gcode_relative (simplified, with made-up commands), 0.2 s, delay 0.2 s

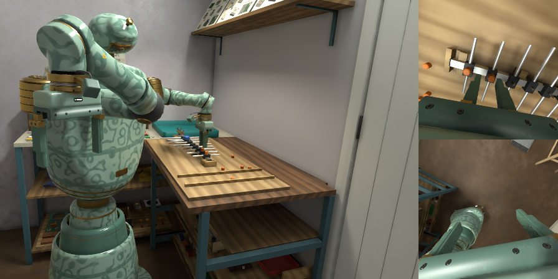R 411 -390 271, 0 0 -100, 0 -100 0, 110. L 250 453 97, 0 0 -100, -80 59 0, 30. Base. Camera 892 -747 440, -44 87 -23, 88 46 6

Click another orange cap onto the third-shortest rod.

T2 G91 G1 X30.1 Y-22.8 Z5.6 A-0.2 B-0.3 C9.2 S29.9
